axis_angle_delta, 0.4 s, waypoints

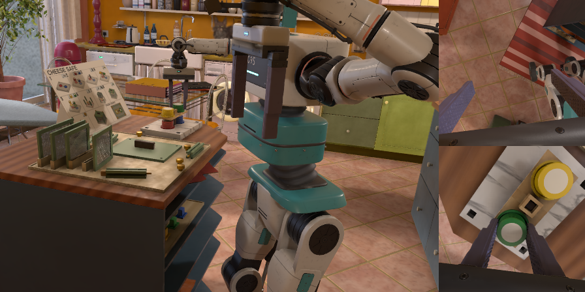R 181 -637 958, 0 0 -100, 98 -18 0, 46. L 310 370 1170, 0 0 -100, 0 -100 0, 128. Base. Camera 618 1008 1356, -34 -88 -32, -94 34 5

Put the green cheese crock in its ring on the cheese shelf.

right position: 0.0 0.0 0.0; rotation: -0.32 0.95 0.04 0.1; gripper: 6.4
left position: 0.0 0.0 0.0
base: 0.0 0.0 0.0
